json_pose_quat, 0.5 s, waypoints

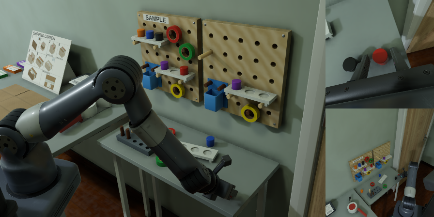R 199 -581 33, 60 -37 -71, -52 -85 1, 49. Camera -618 -588 793, 85 20 -48, 19 -98 -8
{"arm": {"position": [0.199, -0.581, 0.033], "rotation": [0.108, 0.890, -0.248, 0.366], "gripper": 0.049}}

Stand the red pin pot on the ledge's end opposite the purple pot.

{"arm": {"position": [0.202, -0.583, 0.025], "rotation": [0.109, 0.890, -0.249, 0.366], "gripper": 0.009}}
